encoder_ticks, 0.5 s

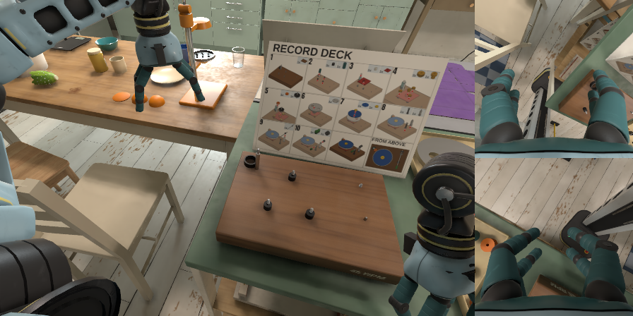R joints 114 38 -118 117 -61 99 119, 309 -194 79, -43 -35 -84, -66 75 3, 40, tips 19 -28 131, 19 28 131, -19 28 131, -19 -28 131. L joints 126 65 -108 90 -75 105 -20, 468 379 214, -1 0 -100, 71 -70 -1, 112, tips 19 66 131, 19 -66 131, -19 -66 131, -19 66 131. Torso joints 650. Base. Camera 125 37 492, 62 31 -72, 45 -89 0
3348,2479,702,3381,1358,3171,3401,40,19,-28,131,19,28,131,-19,28,131,-19,-28,131,3479,2788,817,3071,1189,3240,1816,112,19,66,131,19,-66,131,-19,-66,131,-19,66,131,650,0,0,2048

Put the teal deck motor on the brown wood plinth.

3417,2588,624,3338,1080,3295,2906,40,19,-28,131,19,28,131,-19,28,131,-19,-28,131,3480,2790,817,3074,1189,3240,1817,112,19,66,131,19,-66,131,-19,-66,131,-19,66,131,651,0,0,2048
